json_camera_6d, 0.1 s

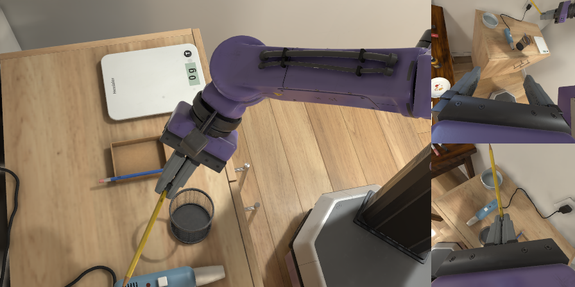R -70 61 724, -50 73 46, -86 -48 -18, 7. L 346 361 555, -72 -8 69, 24 -96 13, 94. Camera 952, 7 -42 -90
{"right": {"position": [-0.070, 0.061, 0.724], "rotation": [-0.084, 0.483, -0.871, -0.860, -0.478, -0.182], "gripper": 0.007}, "left": {"position": [0.346, 0.361, 0.555], "rotation": [-0.653, -0.262, -0.710, 0.241, -0.961, 0.134], "gripper": 0.094}}

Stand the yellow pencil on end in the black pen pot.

{"right": {"position": [-0.070, 0.083, 0.708], "rotation": [0.174, 0.530, -0.830, -0.854, -0.339, -0.395], "gripper": 0.000}, "left": {"position": [0.345, 0.361, 0.555], "rotation": [-0.653, -0.263, -0.710, 0.241, -0.961, 0.134], "gripper": 0.094}}
